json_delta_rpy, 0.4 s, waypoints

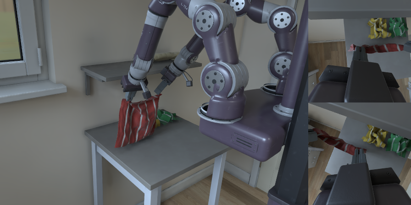R 511 22 1036, 49 30 -82, 51 -86 -1, 2. L 511 189 1039, 57 -16 -80, -27 -96 0, 4. Base. Camera -332 803 1407, 70 -63 -35, -66 -75 5

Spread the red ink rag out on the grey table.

{"right": {"position": {"x": -1.5, "y": -44.3, "z": 13.0}, "rotation": {"roll": -0.4, "pitch": 0.5, "yaw": -2.8}, "grip": 0.05}, "left": {"position": {"x": -1.8, "y": -43.6, "z": 13.4}, "rotation": {"roll": 0.1, "pitch": 0.4, "yaw": -2.5}, "grip": 0.06}, "base": {"forward": 0.1, "left": 0.0, "turn_left": 0.0}}
